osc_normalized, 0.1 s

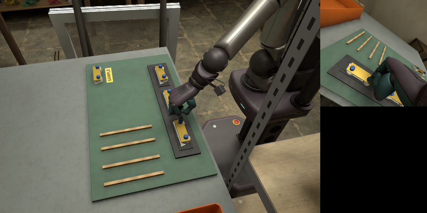R 459 160 67, 0 12 -99, 100 5 1, 0, tips 21 44 80, 18 43 123, 6 43 75, -10 40 67, -22 38 59. Base. Camera 655 669 737, -15 -65 -75, -97 23 1

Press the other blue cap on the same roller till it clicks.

[0.000, -0.003, -0.001, 0.000, 0.000, 0.000, 1.00, 0.000, 0.000, 0.000, 0.000, 0.000, 0.000, 0.000, 0.000, 0.000, 0.000, 0.000, 0.000, 0.000, 0.000, 0.000, 0.000, 0.000, 0.000]
